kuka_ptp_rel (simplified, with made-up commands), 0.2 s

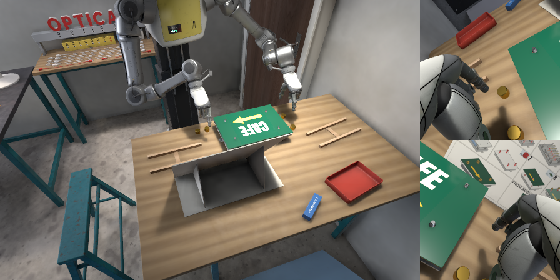R joints 18 17 -51 122 -9 -103 67, 500 -74 103, 1 5 -100, 98 -20 0, 67, tips 9 -5 134, 17 109 135, 6 47 80, -11 43 71. L joints 16 45 -25 112 29 -71 39, 613 332 102, -1 -5 -100, -100 3 0, 65, tips 10 5 134, 17 -105 136, 6 -47 80, -11 -43 71. Torso joints 830. Base. Camera 1284 -437 819, -63 30 -71, 47 88 -4

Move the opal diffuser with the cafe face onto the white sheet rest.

R: PTP_REL {A1 -1.22, A2 1.04, A3 4.65, A4 -0.75, A5 3.91, A6 7.12, A7 0.79}
R: GRIP(60.3)
R: SET_thumb({thumb_x 0.7, thumb_y 2.0, thumb_z -0.1})
R: SET_index({index_x 0.0, index_y -2.2, index_z 0.0})
L: PTP_REL {A1 1.29, A2 -0.05, A3 2.01, A4 -3.57, A5 8.07, A6 3.79, A7 -2.87}
L: GRIP(59.7)
L: SET_thumb({thumb_x 0.7, thumb_y -1.0, thumb_z -0.1})
